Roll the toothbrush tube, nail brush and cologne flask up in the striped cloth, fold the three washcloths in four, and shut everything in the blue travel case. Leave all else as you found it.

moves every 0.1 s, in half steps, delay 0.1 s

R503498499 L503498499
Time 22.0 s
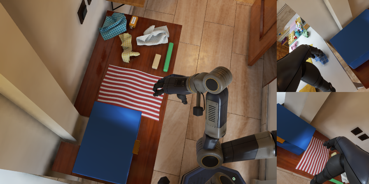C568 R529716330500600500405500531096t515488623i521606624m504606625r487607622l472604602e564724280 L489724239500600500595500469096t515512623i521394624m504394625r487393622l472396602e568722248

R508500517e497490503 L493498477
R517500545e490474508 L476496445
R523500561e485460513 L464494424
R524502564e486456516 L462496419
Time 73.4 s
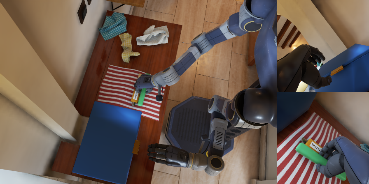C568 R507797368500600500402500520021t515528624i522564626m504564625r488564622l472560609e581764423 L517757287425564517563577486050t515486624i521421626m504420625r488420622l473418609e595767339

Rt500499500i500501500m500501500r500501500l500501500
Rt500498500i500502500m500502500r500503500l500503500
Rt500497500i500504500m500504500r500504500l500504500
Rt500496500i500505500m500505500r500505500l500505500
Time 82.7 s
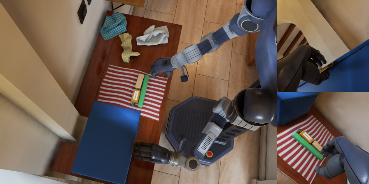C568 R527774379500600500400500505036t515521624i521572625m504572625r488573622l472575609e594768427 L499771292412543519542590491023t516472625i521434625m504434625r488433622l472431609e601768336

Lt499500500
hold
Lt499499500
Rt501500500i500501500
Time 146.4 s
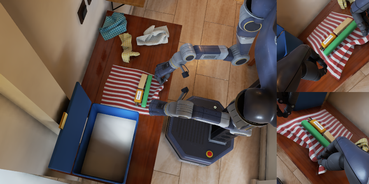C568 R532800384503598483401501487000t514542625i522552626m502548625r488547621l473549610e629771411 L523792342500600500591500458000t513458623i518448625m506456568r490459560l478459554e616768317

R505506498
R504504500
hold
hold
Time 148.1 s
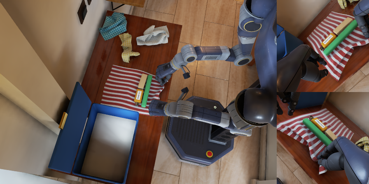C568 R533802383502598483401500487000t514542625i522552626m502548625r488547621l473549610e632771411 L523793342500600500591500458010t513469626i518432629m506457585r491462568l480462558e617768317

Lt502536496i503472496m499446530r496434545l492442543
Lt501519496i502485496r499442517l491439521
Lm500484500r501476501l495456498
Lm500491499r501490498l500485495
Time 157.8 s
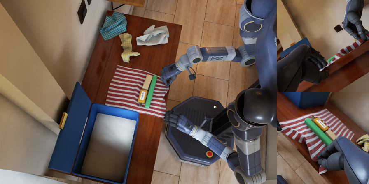C568 R540802382502598483401500487000t514542625i522552626m502548625r488547621l473549610e638769409 L539807339421545542539589479011t515468624i521442626m504442625r487442622l472440609e610753263

Lt500495500i500506500m500505500r500505500l500505500
Lt500495500i500506500m500505500r500505500l500505500
Lt499495500i500506499m500506500r500506500l500505500
Lt499495500i500505499m500504500r500506500l500505500
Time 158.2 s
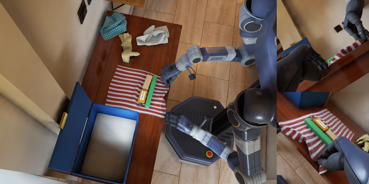C568 R540802382502598483401500487000t514542625i522552626m502548625r488547621l473549610e638769409 L539806339421544542539590479000t516462625i521449626m504447626r487448622l472446609e610753263

Lt500495500m500501499l500504500
L499498502499500497500t500493499
L497492503496500494500t500493499i499503499
L497486503495500491500i499501499m500501499
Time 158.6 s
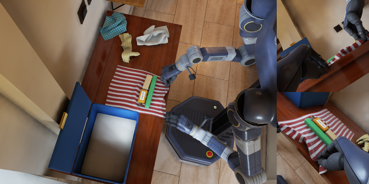C568 R540802382502598483401500487000t514542625i522552626m502548625r488547621l473549610e638769409 L539806340421546542540589479000t515459625i522450626m504448626r487453622l472451609e610753262

L498484504495500491500t502486495i498508497m501505498
L498482504495500491500t503475488i498515493m501508496
L498484504495500491500t505468483i498518492m501510495
L498484505495500491500
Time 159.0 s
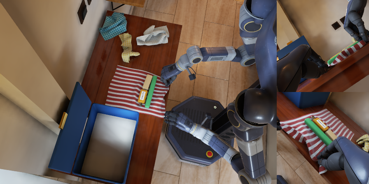C568 R540802382502598483401500487000t514542625i522552626m502548625r488547621l473549610e638769409 L538803340425553540547585475000t513457625i521452625m504449625r487453622l472451609e613749260

L498484505495500491500
L499488502
L500494500499500497500e496494494
hold
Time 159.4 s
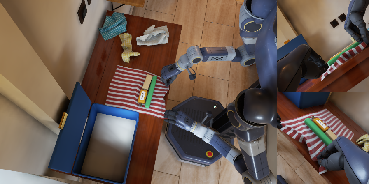C568 R540802382502598483401500487000t514542625i522552626m502548625r488547621l473549610e638769409 L538800341428558538551582473000t513454623i522452625m504450625r487453622l472451609e615747258

Lt503495499i499502499m500501500r500496500l500498500
Ll501496500
hold
Lt502493497m500502499l500498500
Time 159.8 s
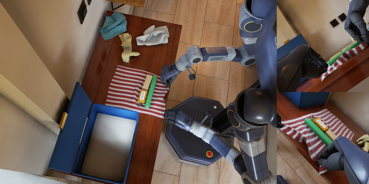C568 R540802382502598483401500487000t514542625i522552626m502548625r488547621l473549610e639769409 L538800341428558538552581473000t514456624i522449626m504450626r487450622l473448609e614746258

L501498503t501497498i500503499m500501499
Lt501500499i500502499m500500499
Lt501499499
Lt501497499
Lm500501500
L502500501t501498499m500500501l500499500
L505502498498500499500t500509501i500492502m499491502r499491501l498491502
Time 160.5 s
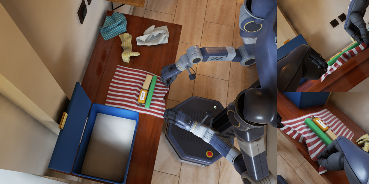C568 R540802382502598483401500487000t514542625i522552626m502548625r488547621l473549610e639769409 L538800341428558538552581473000t514456623i522448626m504449625r487449622l472447609e614746258

L509502495497500497500t500525502i502475503m499476502r499477501l498478502
L509502495498500495500t500533501i500467501m500468500r500472501l501475501
L509502495498500495500t500528500i499476499r501475499l501479499
L510502493496500494500i498487497l501487498
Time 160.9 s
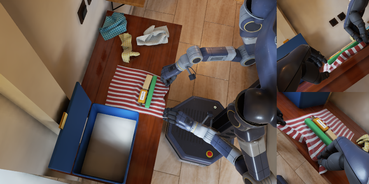C568 R540802382502598483401500487000t514542625i522552626m502548625r488547621l473549610e639769409 L539801340430560537553580472035t514477625i523427629m503428627r487429623l470428612e615745257

L510502493t501506499m500495499l501491498
L509502495498500495500
L506502496496500494500t501500500i500500499r500499500
L501502498494500493500
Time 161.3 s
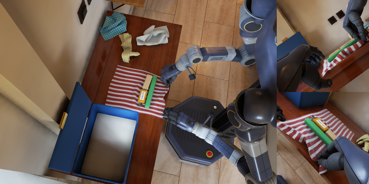C568 R540802382502598483401500487000t514542625i522552626m502548625r488547621l473549610e639769409 L541802339432564536557577470063t515492624i521414626m504415626r488415622l472413609e617743256

L496502500495500491500
L493502501496500489500
L493504501494500489500
L493502501493500490500
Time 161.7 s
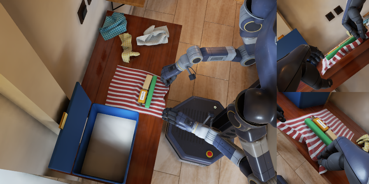C568 R540802382502598483401500487000t514542625i522552626m502548625r488547621l473549610e639769409 L540802338437570534562572468063t515492624i521415625m504414625r488414622l473413609e619742256

L493502501495500491500
L496506500498500495500
L497508501
L497508501
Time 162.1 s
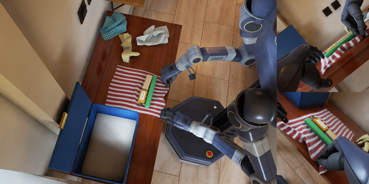C568 R540802382502598483401500487000t514542625i522552626m502548625r488547621l473549610e639769409 L539804338441575531566566465063t515492624i521415625m504414625r488414622l473413609e621742257

L497508501
L499508502
L499508502
L499510502
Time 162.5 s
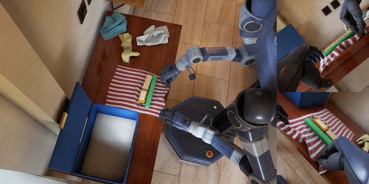C568 R540802382502598483401500487000t514542625i522552626m502548625r488547621l473549610e639769409 L538806338441575531566566465063t515492624i521415625m504414625r488414622l473413609e620743258

L497510501
L497508501
L497508501
hold
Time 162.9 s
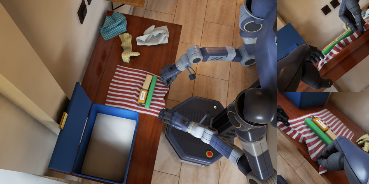C568 R540802382502598483401500487000t514542625i522552626m502548625r488547621l473549610e639769409 L537808339441575531566566465063t515492624i521415625m504414625r488414622l473413609e619745258

hold
hold
L502500501e493500497
L502504501
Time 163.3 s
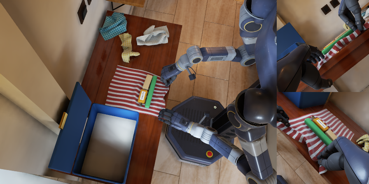C568 R540802382502598483401500487000t514542625i522552626m502548625r488547621l473549610e639769409 L537809339441575531566566465063t515492624i521415625m504414625r488414622l473413609e618745258

L502506501
L502506501
L502506501
L502506501
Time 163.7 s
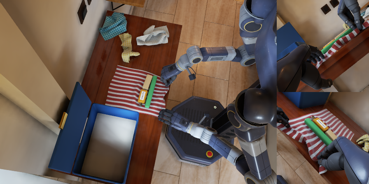C568 R540802382502598483401500487000t514542625i522552626m502548625r488547621l473549610e639769409 L537810339441575531566566465063t515492624i521415625m504414625r488414622l473413609e617745258

L502506501
L502506501
L502508501
L500508500
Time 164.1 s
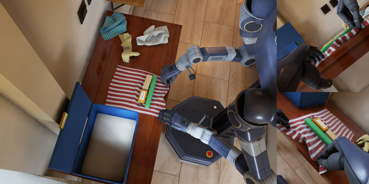C568 R540802382502598483401500487000t514542625i522552626m502548625r488547621l473549610e639769409 L537811339441574531566567465064t515492624i521414625m504413625r488414622l473413609e617746259

L500500500500500500500i500501501m501502500
Lm501503500
Li499502501m501503500
Lm500503500
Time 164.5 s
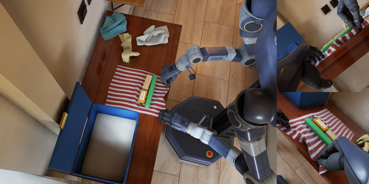C568 R540802382502598483401500487000t514542625i522552626m502548625r488547621l473549610e639769409 L537811339441574532565567466064t515492624i521414626m504414625r488414622l473413609e616746259

L502500501
Li500502500
L502502501499500497500
R503500499 L505502498
R506500501 L510502498
R507498499 L511502496i500502499
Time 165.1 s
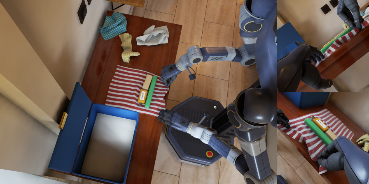C568 R540802382502598483401500487000t514542625i522552626m502548625r488547621l473549610e639769409 L538811339441574531566567465063t515492624i521414626m504414625r488414622l473413609e617746259

R507498499 L511502496m500503500
R509500500 L512502497
R509500500 L514502498i501502500
R507500499 L512502497
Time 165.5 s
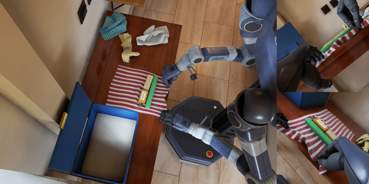C568 R541802382502598482401500487000t514542625i522552626m502548625r488547621l473549610e640768409 L540811338441575531566567465063t515492624i521415625m504414625r488414622l473413609e618745258

R507500499 L512502497
R507500499 L512502497
R507500499 L512502497m500504500
L510502498
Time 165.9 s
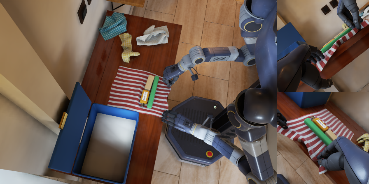C568 R543802381502598482401500487000t514542625i522552626m502548625r488547621l473549610e642768409 L542811337441574531566567466063t515492624i522415625m504414626r488414622l473413609e618744257

Li499500500m500504499
Li499499500m500505499
Li500498500
hold
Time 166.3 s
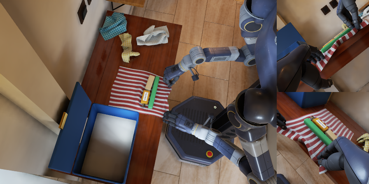C568 R543802381502598482401500487000t514542625i522552626m502548625r488547621l473549610e642767409 L543811337441575531566567465062t515492624i521416625m504414625r488414622l473413609e619743257

hold
L498498499502500505500
L496494500504500511500m500505500
L495492502506500511500
L496492505508500512500m500499500
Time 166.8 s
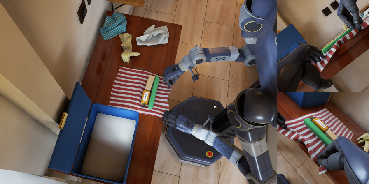C568 R543802381502598483401500487000t514542625i522552626m502548625r488547621l473549610e642767409 L542810337438572532563570466061t515492624i521415625m504418625r488414622l473413609e618744257

L494492504507500514500m500497500
L494492504507500514500m500496500
L497494503507500514500
L499496502507500514500
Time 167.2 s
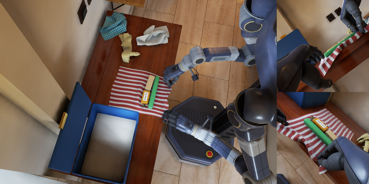C568 R543802381502598483401500487000t514542625i522552626m502548625r488547621l473549610e642767409 L541808338432563536556577470062t515492624i521415625m504416625r488414622l473413609e615746258

L499498502507500514500
L499498502507500514500e481514507
L499498502507500514500
L499498502507500514500
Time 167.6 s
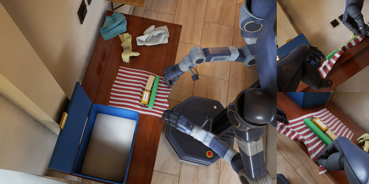C568 R543802381502598483401500487000t514542625i522552626m502548625r488547621l473549610e642767409 L540807338425553539547585475063t515492624i521415625m504415625r488414622l473413609e612749260

L498498504507500514500
L499498502508500512500
L499498502506500507500
hold
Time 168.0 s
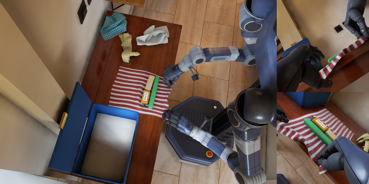C568 R543802381502598483401500487000t514542625i522552626m502548625r488547621l473549610e642767409 L539807338420543542538590480063t515492624i521415625m504415625r488414622l473413609e610753263

L502500501
hold
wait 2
L499502502505500509500
L498504504508500517500
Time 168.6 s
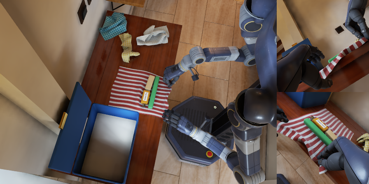C568 R543802381502598483401500487000t514542625i522552626m502548625r488547621l473549610e642767409 L539806338420542543537591481063t515492624i521415625m504415625r488414622l473413609e610753263

L496504505509500519500
L496502505509500519500
L497502501506500511500
L500500500503500503500
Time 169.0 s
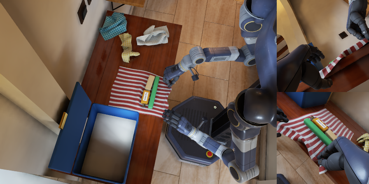C568 R543802381502598483401500487000t514542625i522552626m502548625r488547621l473549610e642767409 L538807339415527545524596487063t515492624i521415625m504415625r488414622l473413609e607759269

hold
hold
Lt500496500i500505500m500504500r500504500l500505500
Lt500495500i500506500m500505500r500505500
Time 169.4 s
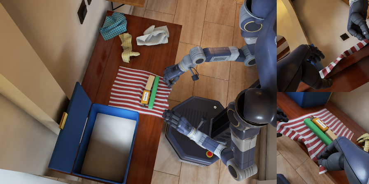C568 R543802381502598483401500487000t514542625i522552626m502548625r488547621l473549610e642767409 L538807339415526545523597488063t515492624i521415625m504415625r488414622l473413609e606760270

L500500500m500505500l500505500
Lt500496500i500505500m500505500r500505500l500505500
Lt500496500i500505500m500505500r500505500l500505500
Lt500496500i500505500m500505500r500505500l500505500
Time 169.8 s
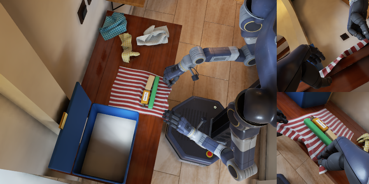C568 R543802381502598482401500487000t514542625i522552626m502548625r488547621l473549610e642767409 L538807339415526545523597488050t515487625i521422625m504421625r488421622l473420609e606759270

Lt500496500i500504500m500505500r500506500l500505500
Lt500496500i500504500m500505500r500506500l500505500
Lt500496500i500504500m500505500r500506500l500505500
Lt500495500i500504500m500505500r500506500l500505500
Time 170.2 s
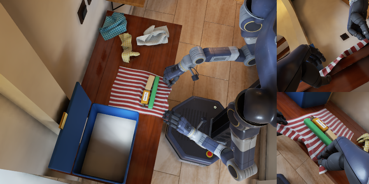C568 R543802381502598482401500487000t514542625i522552626m502548625r488547621l473549610e642767409 L538807339415526545523597488040t515482625i521427625m504428625r488428622l472427609e606760270

Lt500495500i500504500m500504500r500506500l500505500
Lt500495500i500504500m500505500r500506500l500505500
Lt500495500i500504500m500504500r500506500l500505500
Lt500495500i500504500m500505500r500506500l500505500
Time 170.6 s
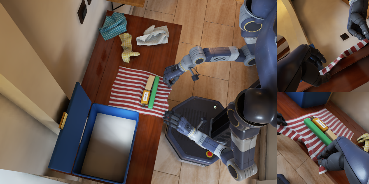C568 R543802381502598482401500487000t514542625i522552626m502548625r488547621l473549610e642767409 L538807339415526545523597488029t515476625i521432625m504433625r488435622l472433609e606760270

Lt500495500i500504500m500505500r500506500l500505500
Lt500495500i500504500m500505500r500506500l500505500
Lt499495500i500504500m500505500r500506499l500505500
Lt499495500i500504500m500505500r500506499l500505500
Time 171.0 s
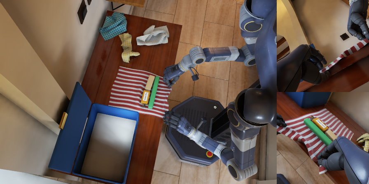C568 R543802381502598482401500487000t514542625i522552626m502548625r488547621l473549610e642767409 L538807339415526545523597488017t516470625i521437625m504439625r488443622l472439609e606760270

Lt500494500i500504500m500505500r500506500l500505500
Lt500494500i500504500m500505500r500505500l500505500
Lt500494500i500504500m500505500r500505500l501505500
Lt500494500i500504500m500505500r500505499l501505500
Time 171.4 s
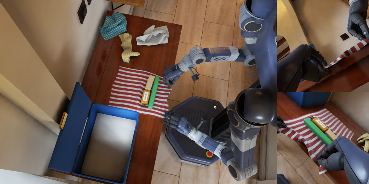C568 R543802381502598482401500487000t514542625i522552626m502548625r488547621l473549610e642767409 L538807339415525545523597488005t515464625i521442625m504445625r487448622l472445609e606759270

Lt500494500i500505500m500505500l501505500
Lt500494500i500505500m500505500r501502499
Lt500494500i500505500m500505500l500502500
Lt500494499i500506499m500502499
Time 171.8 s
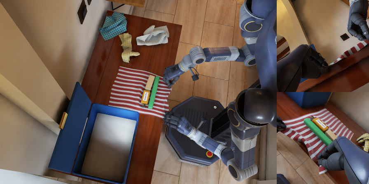C568 R543802381502598482401500487000t514542625i522552626m502548625r488547621l473549610e642767409 L538806339415525545522597488000t515459626i522446626m504449627r487449623l473451609e606759270

Li499507498
Lt501487496i499508497m501507497r500502499
Lt501486495i499509497
Lt501485495i499509497
L500504500t501488496i499508497
